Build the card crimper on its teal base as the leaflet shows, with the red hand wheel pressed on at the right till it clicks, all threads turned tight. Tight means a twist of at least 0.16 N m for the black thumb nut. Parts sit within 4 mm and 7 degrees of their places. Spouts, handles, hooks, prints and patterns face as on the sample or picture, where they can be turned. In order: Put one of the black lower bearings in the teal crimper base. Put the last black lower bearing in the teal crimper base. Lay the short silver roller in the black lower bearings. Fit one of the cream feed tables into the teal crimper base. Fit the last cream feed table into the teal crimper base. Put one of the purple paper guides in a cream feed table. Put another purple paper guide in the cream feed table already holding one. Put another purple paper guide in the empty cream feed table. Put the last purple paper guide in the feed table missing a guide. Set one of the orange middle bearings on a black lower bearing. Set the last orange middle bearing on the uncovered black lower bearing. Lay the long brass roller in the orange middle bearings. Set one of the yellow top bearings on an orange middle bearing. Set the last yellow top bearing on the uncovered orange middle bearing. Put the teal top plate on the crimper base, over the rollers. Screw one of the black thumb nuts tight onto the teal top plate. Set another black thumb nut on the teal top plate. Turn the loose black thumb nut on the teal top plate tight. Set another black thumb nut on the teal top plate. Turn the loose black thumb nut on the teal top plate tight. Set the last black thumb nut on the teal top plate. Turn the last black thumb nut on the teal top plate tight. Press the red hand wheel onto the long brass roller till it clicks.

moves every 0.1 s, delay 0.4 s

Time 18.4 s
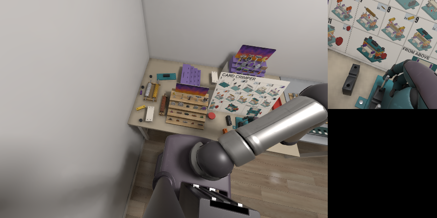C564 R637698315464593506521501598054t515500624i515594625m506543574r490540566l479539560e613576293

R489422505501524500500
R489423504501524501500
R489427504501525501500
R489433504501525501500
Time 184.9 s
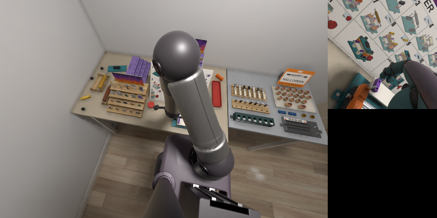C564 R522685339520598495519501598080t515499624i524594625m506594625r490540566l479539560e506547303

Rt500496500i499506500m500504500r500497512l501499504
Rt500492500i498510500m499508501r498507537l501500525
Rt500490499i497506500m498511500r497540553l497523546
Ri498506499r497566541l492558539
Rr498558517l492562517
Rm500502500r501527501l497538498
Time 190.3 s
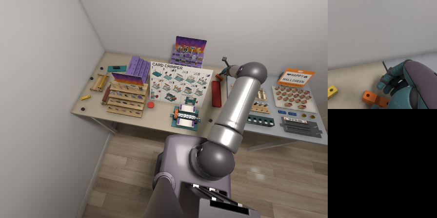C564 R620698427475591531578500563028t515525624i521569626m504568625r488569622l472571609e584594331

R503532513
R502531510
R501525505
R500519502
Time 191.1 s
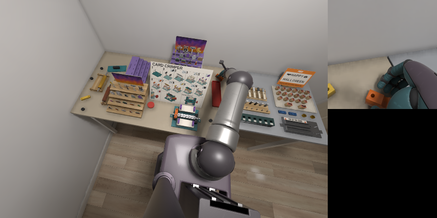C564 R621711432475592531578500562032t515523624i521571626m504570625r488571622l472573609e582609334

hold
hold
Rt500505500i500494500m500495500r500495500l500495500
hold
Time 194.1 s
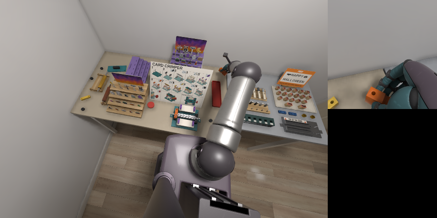C564 R621692432475591532578500562016t516530624i521561626m504560625r487559622l472558609e580594333

R500425498
R500426498
R499430499
R499436499
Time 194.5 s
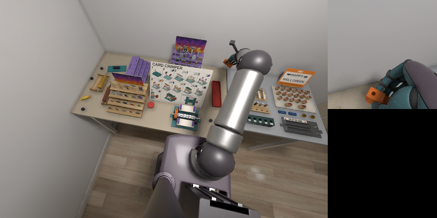C564 R621669432475591532578500562016t516530624i521561626m504560625r487559622l472557609e576578330

R500450499
R500464498t498514496
R500479498
hold
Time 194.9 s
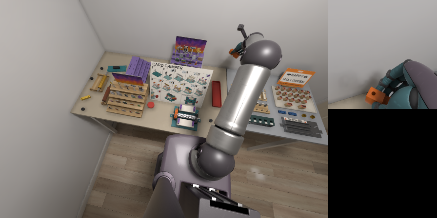C564 R621647432475591532578500562016t516530624i521561626m504560625r487559622l472557609e572567326

hold
hold
hold
hold
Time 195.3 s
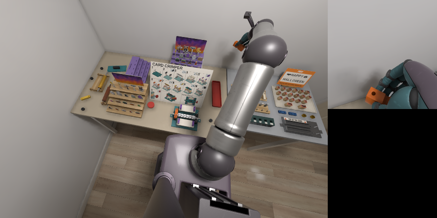C564 R621634432475592532578500562016t515530624i521561626m504560625r487559622l472557609e570563323

B500503500
B500509500
B500519500
B500530500
B500540500
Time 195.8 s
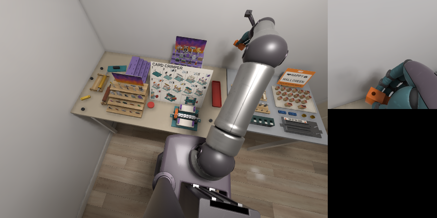C564 R621633432475592532578500562016t515530624i521561626m504560625r487559622l472557609e570562323

B500548500
B500555500
B500561500
B500565500
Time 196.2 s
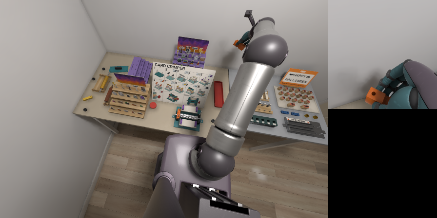C564 R620633432475591532578500562016t515530624i521561626m504560625r487559622l472557609e568562323

B500569500
B500571500
B500571500
B500569500
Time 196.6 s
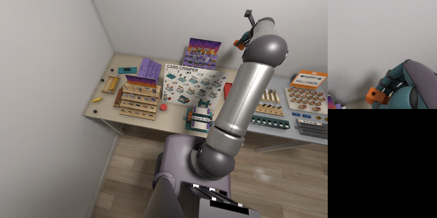C564 R621633432475591532578500562016t515530624i521561626m504560625r487559622l472557609e569562323

B500567500
B500563500
B500557500
B500550500
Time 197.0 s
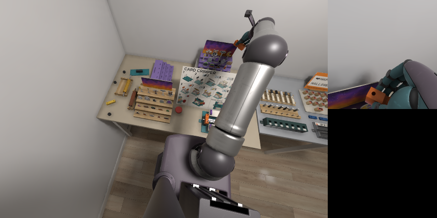C564 R621633432475591532578500562016t515530624i521561626m504560625r487559622l472557609e570562323

B500542500
B500533500
B500523500
B500512500
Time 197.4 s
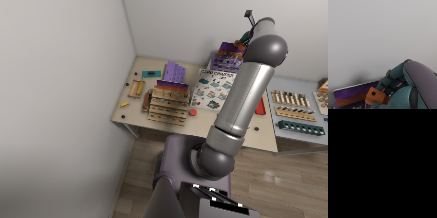C564 R621633432475592532578500562016t515530624i521561626m504560625r487559622l472557609e571562323

hold
hold
hold
hold
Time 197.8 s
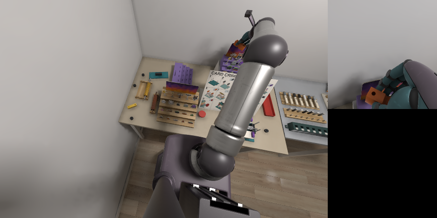C564 R622632432475592532578500562016t515530624i521561626m504560625r487559622l472557609e571562323

hold
hold
hold
hold
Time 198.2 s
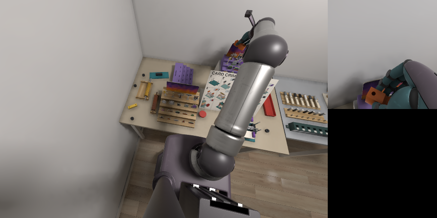C564 R621633432475591532578500562016t515530624i521561626m504560625r487559622l472557609e570562323

R502499493500501500500
R504499485500503500500
R508498470500505500500
R512498456500508500500
R517498443501510500500
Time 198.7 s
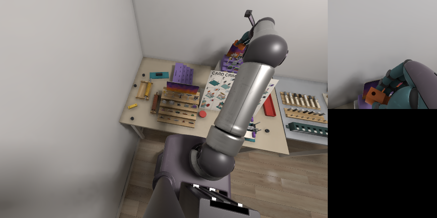C564 R621633432475591532578500562016t515530624i521561626m504560625r487559622l472557609e570562323

R520499434500512500500
R521500429500513499500
R521502428500513499500
R521504427500513499500
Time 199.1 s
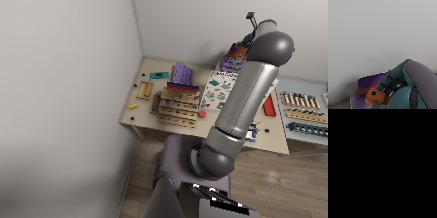C564 R623633426476591533581500559016t515530624i521561626m504560625r487559622l472557609e569557319

R521508427500513500500
R521512428500513500500
R521515429500514500500
R521519430500513500500
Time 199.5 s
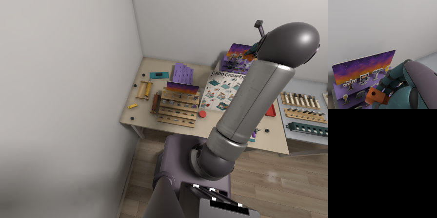C564 R629633406481591536588499548016t515530624i521561626m504560625r487559622l472557609e567547310

R520523431500513500500
R520527432500513499500
R519531433500512499500
R518534436500512499500
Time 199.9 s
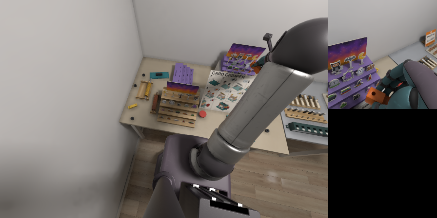C564 R636636384487591539594499535016t515530624i521561626m504560625r487559622l472557609e567540300

R518538437500511500500
R517541439500511500500
R517543441500511500500
R516544442500511500500
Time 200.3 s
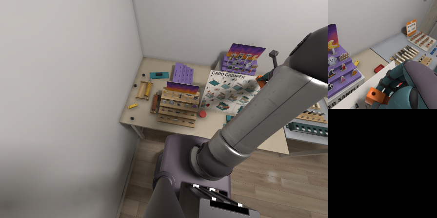C564 R643644364493591541598498521016t515530624i521561626m504560625r487559622l472557609e571537293

R516545443500511500500
R516546443500511499500
R516546444500511499500
R515543447500510499500
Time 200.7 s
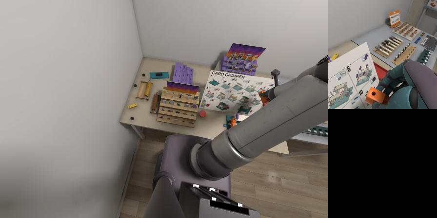C564 R648656345498591541600498510016t515530624i521561626m504560625r487559622l472557609e582540286

R513539452500509500500
R509532464500507500500
R505525478
R502516490
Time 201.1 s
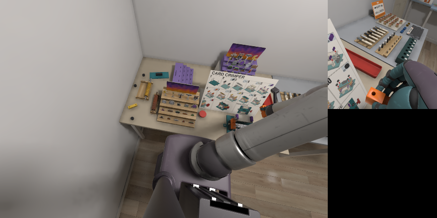C564 R654670328504591541600497498016t515530624i521561626m504560625r487559622l472557609e594546281

hold
hold
hold
hold
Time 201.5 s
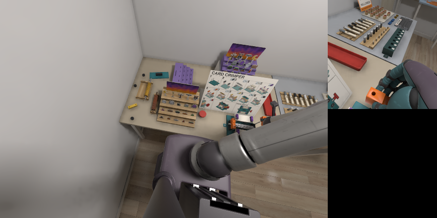C564 R657681316507591541599497490016t515530624i521561626m504560625r487559622l472557609e604553277

R498500499
R498501498
R498503497500501500500
R499504497
R499505497
R499506498500501500500
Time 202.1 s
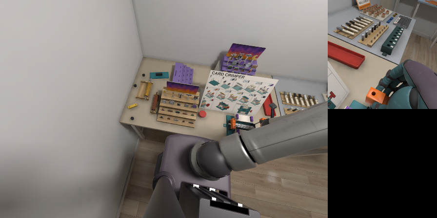C564 R658684315507591540599497489016t515530624i521561626m504560625r487559622l472557609e605555277

R499506498
R499506499
R499506499
R499506499
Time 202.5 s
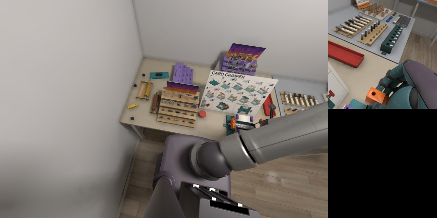C564 R658685314507591540599497488016t515530624i521561626m504560625r487559622l472557609e606556277

R499506499
R499506499
R499506499
R499506499
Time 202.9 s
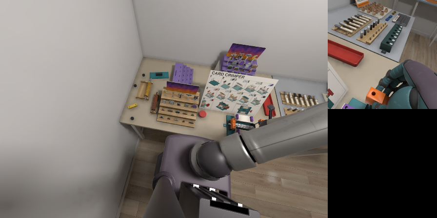C564 R658687314508591540599497488016t515530624i521561626m504560625r487559622l472557609e607558277

R499505499i499493498m501496499r501499500
hold
hold
R499500500
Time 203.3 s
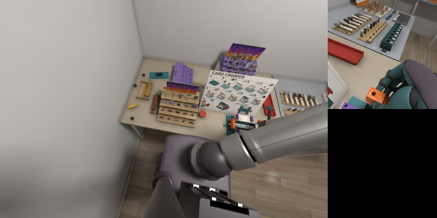C564 R657689314508591540599497488016t515530624i521561626m504560625r487559622l472557609e609560278

hold
hold
hold
R500505499
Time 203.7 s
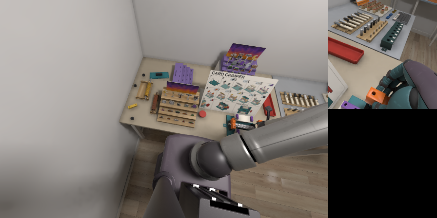C564 R658691314508591540599497488016t515530624i520561626m504560625r488559622l472557609e609561278

R500512499
R500522499
R500528499
R500527499
R500521499
hold
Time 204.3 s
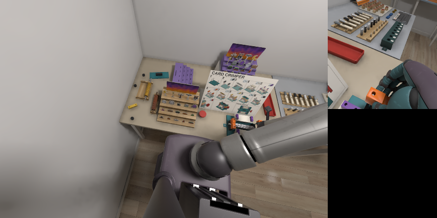C564 R658692314508591540599497488016t515530624i520561626m504560625r488559622l472557609e610562278

R499506499
hold
hold
hold
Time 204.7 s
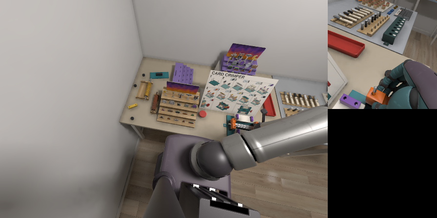C564 R658700314507591540599497488016t515530624i520561626m504560625r488559622l472557609e615569279

Rt499511497i500495499m500497499
Rt499504499i500498499m500499499r500499500
Rt500499500i500501500m500501500r500501500l500501500
Rt500497500i500503500m500503500r500504500l500503500
Rt500495500i500505500m500505500r500505500l500506500
Rt500495500i500507500m500507500r500509500l500512500
Rt500498500i500504500r500506500
R499499499t500501500
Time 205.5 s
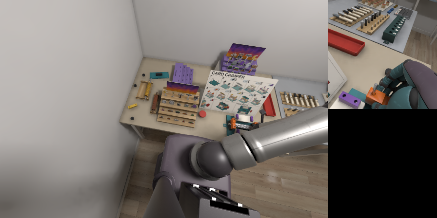C564 R658702314508591540599497488017t515529624i520561626m504560625r488559622l472557609e615571280

Rr499501500l501502500
Ri501500500
hold
hold
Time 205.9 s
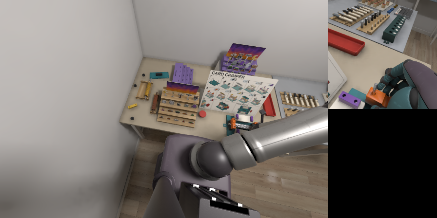C564 R658702314508591540599497488029t515524624i520568626m504567625r488567622l472568610e615571280

R499493499
R499486499
R499474499
R499466499
R499465500
R499471500
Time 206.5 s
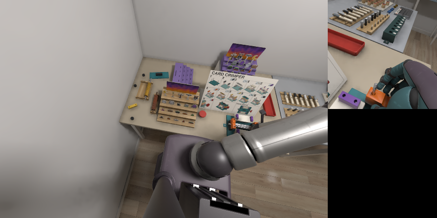C564 R658702314508591540599497488028t515526624i521568626m504568625r487568622l473570610e615571279

R499481500
hold
hold
hold
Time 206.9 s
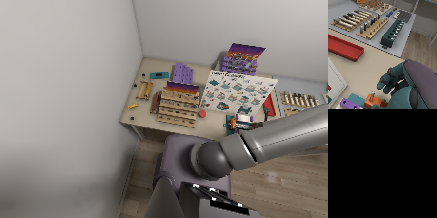C564 R658693314508591540599497487028t515526624i521568626m504568625r487568622l473570610e611563278

hold
hold
Rt500496501i500505501m500502501r500499499
Rt499485502i501518502m500512502r501488492l501494498
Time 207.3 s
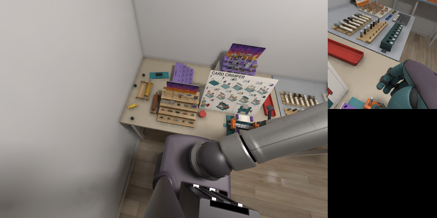C564 R658689314508591540599497488028t515526624i521568626m504568625r487568622l473570610e608559278

Rt500472501i501526501m501525502r502476476l504479488
Rt500468497i502531497m502532499r502474457l507469470
Rt501477496m502526497r503485454l505478459
Rt500488497m501515498r501496473l502490467
Rr500500491l500500481
Rr500500498
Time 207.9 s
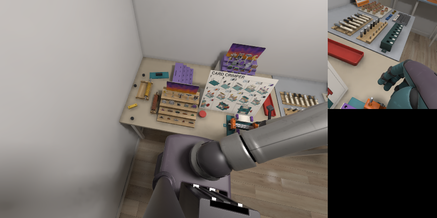C564 R658689314508591540599497488057t515511627i522585628m504580628r487555612l474561606e608559278

Rr500500498l500501497
Rl500500498
Rr500500498
Rr500501499
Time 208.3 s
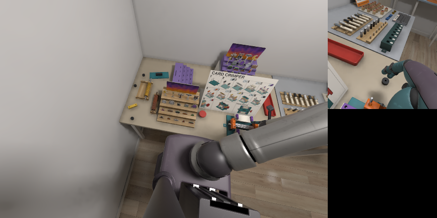C564 R658689314508591540599497488096t515488623i523605624m506607625r490539569l479538564e608559278

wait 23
R499493499
R498485500
R495470506500497500500
R491458514499494500500
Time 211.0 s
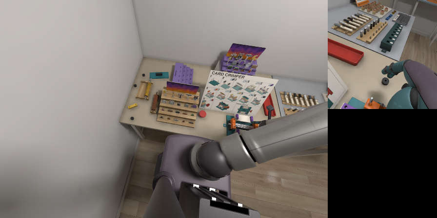C564 R658689314508591540599497488096t515488623i523605624m506607626r490540567l479539560e608559278

R484452528499488500500
R477452540498483500500t500511501i500492501m500494499
R471456550497479500500t500517501i500484501m500487499
R468459556497477500500t500515501m500488500
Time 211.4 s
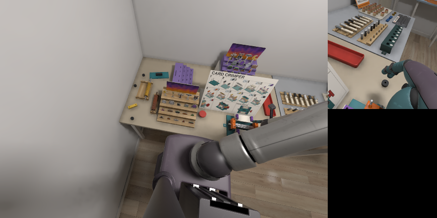C564 R657684315507591540599497489096t515488623i523605624m506607626r490540567l479539560e606556277

R466461558497476500500t500513500i500488500m500487500
R467461558497475499500t500514500i500488500m500487500
R466461558497475499500t500513500i500488500m500488500
R467461559497475499500t500511500i500488500m500488500
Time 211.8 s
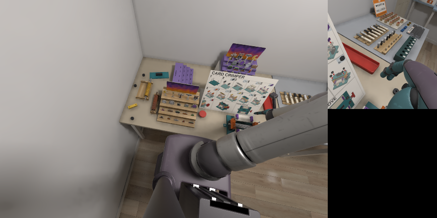C564 R651670327500592539600497506080t515501624i523593625m506598625r490540567l479539560e595546278

R466462559497475499500t500503500i500495500m500488500
R466461559497475499500t500502500i500495500m500495500
R466462559497475498500t500502500m500496500
R465461559498475498500m500499500r500500499
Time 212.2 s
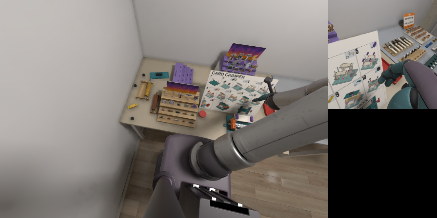C564 R641658345491594534595497532050t515516624i523579625m506583625r490540567l479539560e586540279

R464463558498475498500t501507499i500496499m500496499r500500497l500500498
R463465557498475497500t500502500i500499500m500499500r500500499l500500499
R461468555498474497500t501507499i500497500m500497500r500500499l500500499
R459471553499474497500t500498501i500502501m500501501r500500501l500500501
